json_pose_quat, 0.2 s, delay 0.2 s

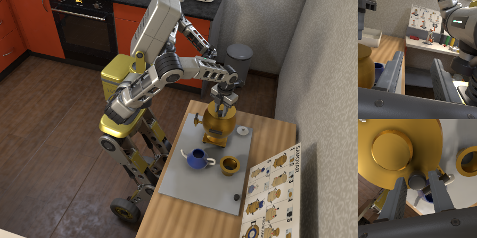R 407 41 250, 0 0 -100, 93 -38 0, 31. L 229 231 277, 1 -99 12, -100 -1 0, 40. Base. Camera 550 -925 1202, -23 65 -73, 93 38 5
{"right": {"position": [0.407, 0.041, 0.250], "rotation": [0.000, 0.831, 0.557, 0.001], "gripper": 0.031}, "left": {"position": [0.229, 0.231, 0.277], "rotation": [0.529, 0.471, -0.466, 0.531], "gripper": 0.040}, "base": [0.000, 0.000, 0.000]}

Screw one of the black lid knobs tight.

{"right": {"position": [0.407, 0.041, 0.251], "rotation": [0.000, 0.727, 0.687, 0.001]}}
